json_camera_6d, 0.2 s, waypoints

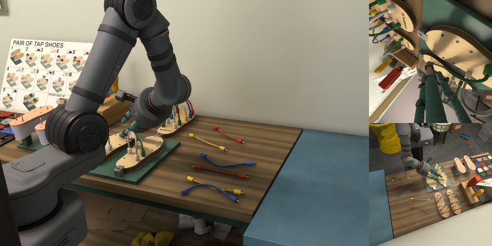R -167 15 1345, -47 33 82, 43 90 -12, 36. Base. Camera 598, -6 -92 -39
{"arm": {"position": [-0.167, 0.015, 1.345], "rotation": [0.774, -0.293, 0.561, 0.426, 0.897, -0.119], "gripper": 0.036}, "base": [0.000, 0.000, 0.000]}

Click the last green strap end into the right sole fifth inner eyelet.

{"arm": {"position": [-0.171, 0.016, 1.349], "rotation": [0.774, -0.288, 0.563, 0.425, 0.896, -0.126], "gripper": 0.036}, "base": [0.000, 0.000, 0.000]}
